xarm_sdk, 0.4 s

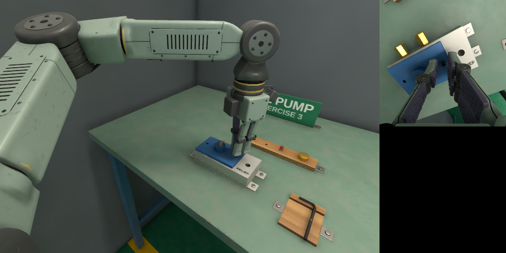R 620 -254 80, 0 0 -100, -87 -49 0, 16. Camera 221 -183 373, 85 12 -52, 13 -99 -1
arm.set_servo_cartesian([620.0, -254.1, 79.6, -179.7, 0.0, -60.4])
arm.set_gripper_position(113)

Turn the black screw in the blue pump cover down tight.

arm.set_servo_cartesian([620.8, -254.5, 64.7, -179.7, 0.0, -47.3])
